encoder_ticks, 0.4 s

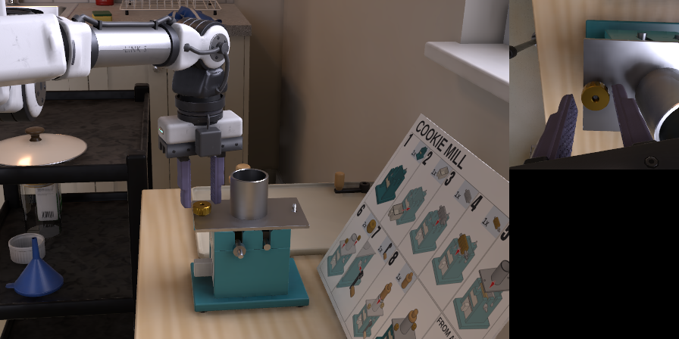R joints 115 107 -80 139 109 -83 120, 467 -207 159, 0 1 -100, 99 -10 0, 35. Torso joints 580. Base. Camera 87 -1064 554, 45 82 -35, 88 -47 2
3360,3265,1136,3630,3286,1102,3412,35,580,0,0,2048

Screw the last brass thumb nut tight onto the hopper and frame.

3258,3280,1202,3575,3346,1048,3517,35,580,0,0,2048
